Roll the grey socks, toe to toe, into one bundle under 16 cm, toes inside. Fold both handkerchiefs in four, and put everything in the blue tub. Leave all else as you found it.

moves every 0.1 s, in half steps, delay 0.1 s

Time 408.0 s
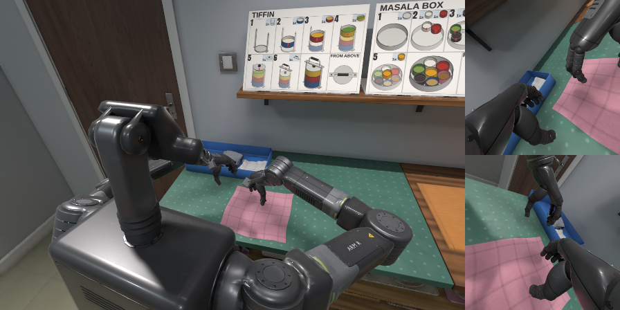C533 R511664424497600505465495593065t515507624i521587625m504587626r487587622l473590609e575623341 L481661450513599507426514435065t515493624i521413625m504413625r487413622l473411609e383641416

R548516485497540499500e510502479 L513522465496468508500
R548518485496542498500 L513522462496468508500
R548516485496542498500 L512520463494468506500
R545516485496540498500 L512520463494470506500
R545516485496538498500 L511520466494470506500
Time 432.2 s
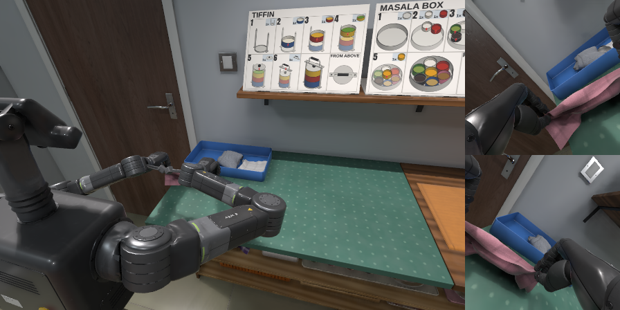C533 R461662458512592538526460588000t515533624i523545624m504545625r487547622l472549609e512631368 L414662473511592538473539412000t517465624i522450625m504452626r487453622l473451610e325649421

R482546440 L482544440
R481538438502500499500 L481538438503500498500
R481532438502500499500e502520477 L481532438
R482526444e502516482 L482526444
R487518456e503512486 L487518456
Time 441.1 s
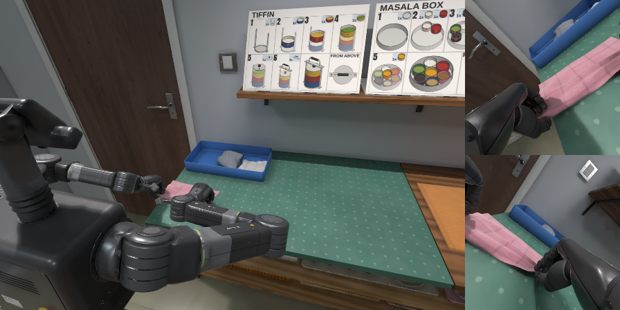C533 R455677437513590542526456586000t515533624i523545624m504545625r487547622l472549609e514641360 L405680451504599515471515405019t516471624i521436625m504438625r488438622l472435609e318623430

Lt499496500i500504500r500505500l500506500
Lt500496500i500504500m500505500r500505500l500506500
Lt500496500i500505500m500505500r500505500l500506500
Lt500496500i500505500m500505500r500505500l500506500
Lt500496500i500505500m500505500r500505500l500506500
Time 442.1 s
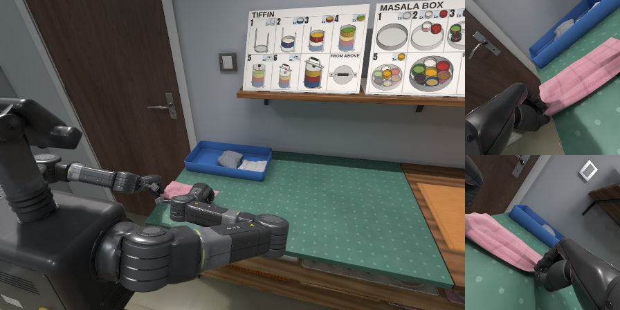C533 R455677437513590542526456586000t515533624i523545624m504545625r487547622l472549609e514641360 L405680451504599515471516405000t515463626i521446627m504450627r488453622l472451610e318623430

Lt502479492i499513495m501507496
Lt503474489i499516494m501508496
hold
Lt502475490
hold
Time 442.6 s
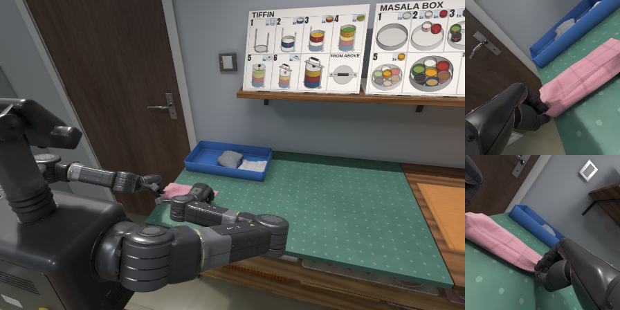C533 R455677437513590542526456586000t515533624i523545624m504545625r487547622l472549609e514641360 L405680452504599515472516405000t515461625i524449626m504451626r488453622l472451610e318623430

Li495512495
hold
R502486503497500502500 L504484499502500499500
R502464511486500504500 L506458508506500498500i500514494
R503442519480500506500 L507434517509500496500t504478492i501512495e500468507
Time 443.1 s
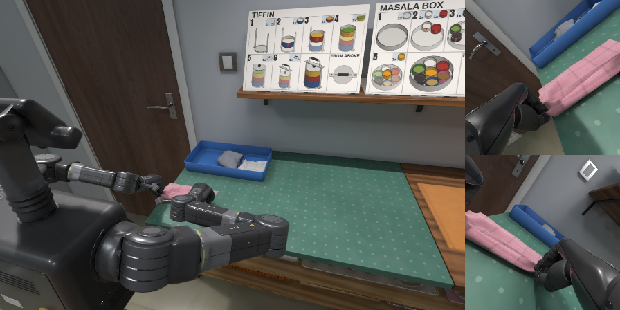C533 R455677437512590541526457587000t515533624i523545624m504545625r487547622l472549609e514640360 L405680451504599515472516405000t513461625i519449626m504451626r488453622l472451610e318623430

R504430524477500508500 L508420523511500495500t503484495i500509497m500506497e500458507
R507430529480500506500 L507418529509500496500t502487496i497506498m500505498
R509428535486500504500 L510418537508500497500t502487496
R509428542489500502500 L512424543
R510426548e492456534 L513426549
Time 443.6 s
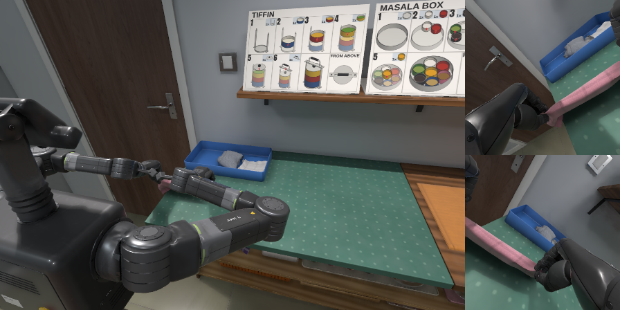C533 R456662443508596526528473592000t515533624i523545624m504546625r487547622l472549609e514630367 L407662458507597523472524407000t513461625i522449626m503451626r488453622l472451610e318615432

R512430554500500500500e489458531 L514430553502500499500
R515436559e488462529 L514436561
R516450564504500499500 L516448564504500499500
R520466566506500498500 L518466567506500498500e521482506
R518478563508500497500 L519480562508500497500t503485495i499508497m501506497
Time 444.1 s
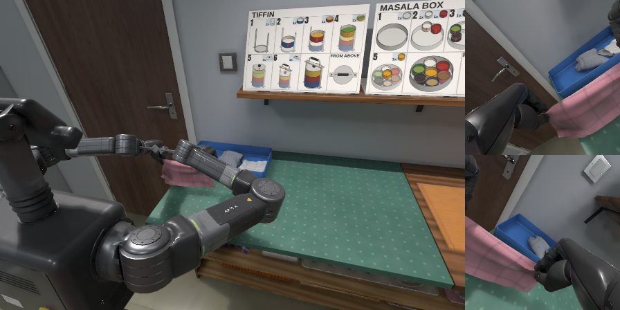C533 R460647457507597524528475593000t515533624i523545624m504546625r487547622l472549609e511621374 L411647472507597524472525407000t513461625i521449626m503451627r488453622l472451610e321607433

R516486554508500497500 L515488552
R512494536 L510494534504500499500t503483495i499509497
R506496516 L504496517t503485495i499508497
Lt503486496i499507498
L501498497502500499500
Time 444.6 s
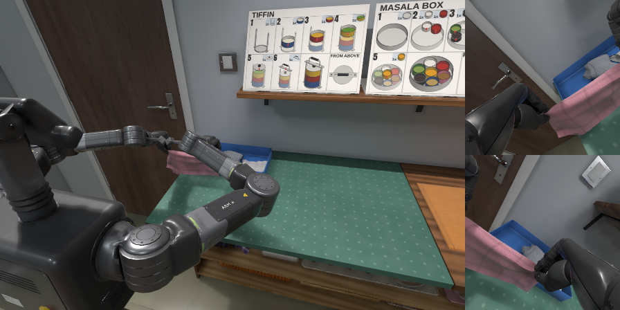C533 R463644469508596528527471592000t515534624i523545624m504546625r487547622l472549609e508620378 L414644484508596528473529408000t513461625i522449626m503451627r488453622l472451610e325606434

hold
L499498498
hold
hold
hold
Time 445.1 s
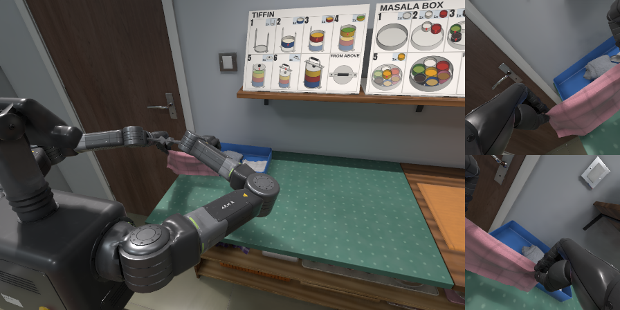C533 R463644469508596528527470592000t515534624i523545624m504546625r487547622l472549609e508620378 L414644484508596528473529408000t513461625i522449626m503451627r488453622l472451610e325606434

hold
hold
hold
hold
hold
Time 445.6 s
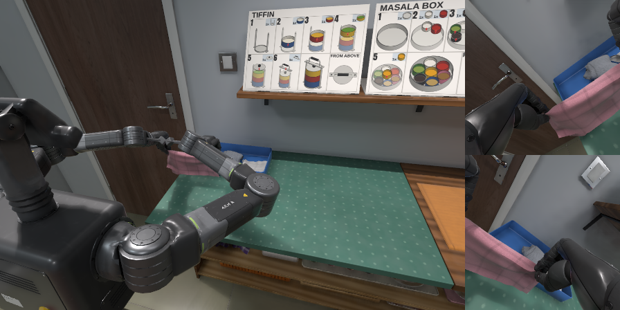C533 R463644469508596528527470592000t515534624i523545624m504546625r487547622l472549609e508620378 L414644484508596528473529408000t513461625i522449626m503451627r488453622l472451610e325606434

hold
hold
hold
R499522491506500498500 L496520491506500498500
R496544483512500497500 L493544483512500497500
R492562474514500496500 L491562472514500496500t503485495i498508497
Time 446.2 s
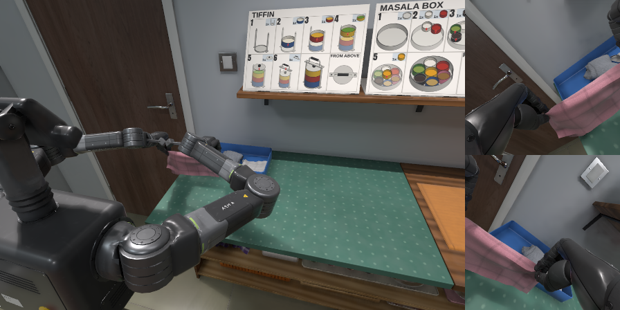C533 R463647468509595530527468591000t515534624i523545624m504546625r487547622l472549609e508621377 L414646483509595530473532409000t513461625i522449626m503451627r488453622l472451610e324607434

R489556469512500497500 L491556468513500494500t503486495e484536494
R488556460511500498500e508534476 L488556460509500496500
R488552457e508530476 L487552458506500498500t503486496
R487550456506500498500e506528477 L487548456504500499500
R486550454 L486548454504500499500
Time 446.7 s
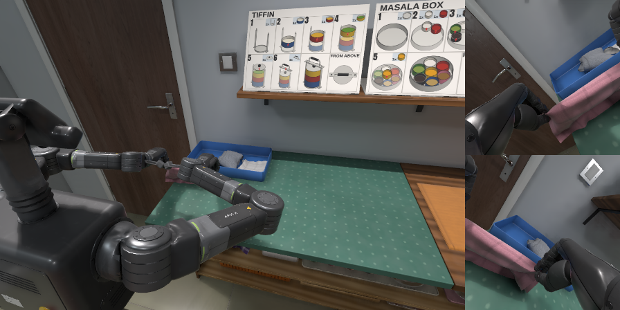C533 R461659461511592538527460588000t515534624i523545624m504546625r487547622l472549609e511630371 L412659476512592538474540412000t513461625i521450626m503451626r488453622l472451610e320616432

R485546452503500498500 L485544452504500499500
R484542451 L484544451
R482540447502500499500 L484542446502500499500
R484536446503500501500 L484536446502500499500
R484532443503500501500e502522477 L481532443e492524491
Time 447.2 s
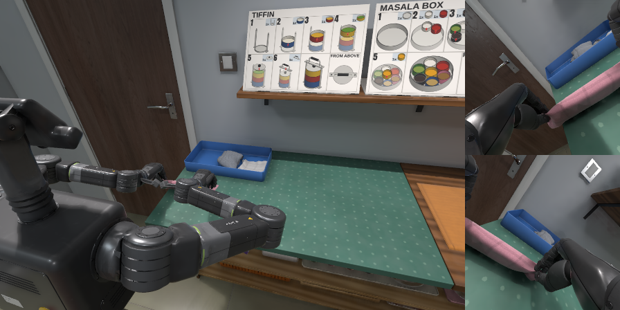C533 R457671449512590541526457587000t515534624i523545624m504546625r487547622l472549609e512638365 L408671463512590541474543413000t513461625i521449626m503451627r488453622l472451610e318624430

R484526443e502518482 L482526444e493518493
R484520451e500514486 L484522451e496516493
R487516458 L488516460e497516492
R493508476 L493508476e499510496
Le499504498
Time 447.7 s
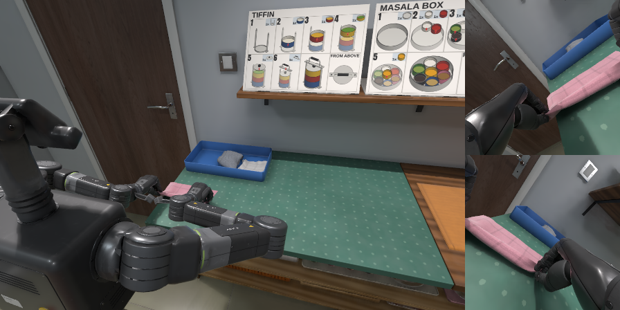C533 R453677437512590542526457586000t515534624i523545624m504545625r487547622l472549609e512642360 L404677452512590541474543414000t513461625i521449626m503451627r488453622l472451610e316629428

R499500498
hold
L499498498
L499498498502500499500
Rt502515495i497495498m500499499r500504500l499503501 Lt503490496i500504498m501502498r499497500l499497500
Rt501500499i499511502m500514502r499515502l497513502 L499498498t503505499i501490501m500488500r499488501l497487502
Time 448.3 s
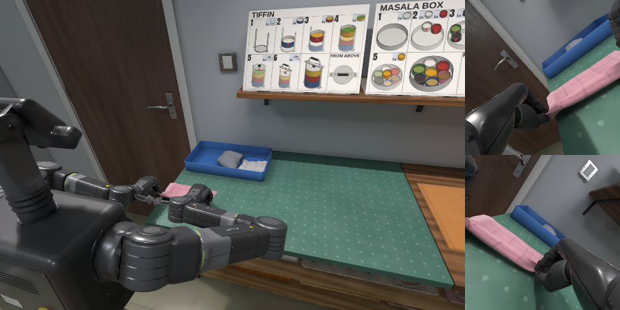C533 R453678436512590542526457586000t515534624i523545624m504546625r487547622l472549609e512643360 L404677451513590541474543414000t513461625i521449626m503451627r488453622l472451610e316630428

R499496498t500482501i501530503m500532502r499531502l498531501 L499496498t502521499i500476501m501476500r498469502l498473501
Rt501475501i501534502m500535501r499529500l501532499 L499494498t502526500i500471501m501474500r499473500l500473500
R497490488499496498500i499529499m500523499r501518498 L492492488502504499500m501484499r501483499l502482499
R488486467496488498500t500483500i498515498m500511499r502510498l502510498 L480488473504512499500i500488498m500489499r502490498l501489498
R480482456492478498500t500485499r501506499l501504499 L468484463504522499500l502494499
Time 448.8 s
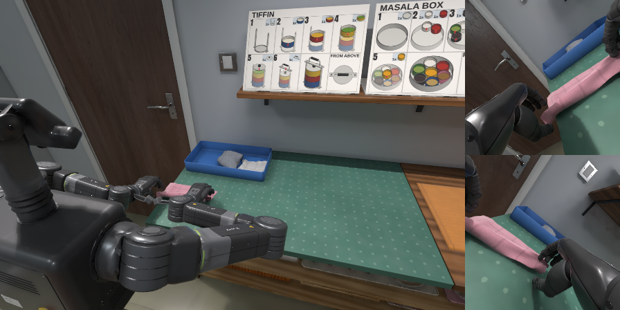C533 R453677437512590542526456586040t515521624i523574627m504578626r486577623l471581611e513642360 L404677451513590542474544414041t515482625i521426627m504426626r486425623l470423611e315630427

R477478458488470501500t499489499i500502499 L466482467505532497500e427468474
R477476472487464499500t500498500 L471484481504536495500r500499500
R476478485485462496500t500503501 L477490494506538494500
R474482498484462491500e514456510 L483494504504536495500
R473486506485462488500t500503500e505456523 L486496512503534493500
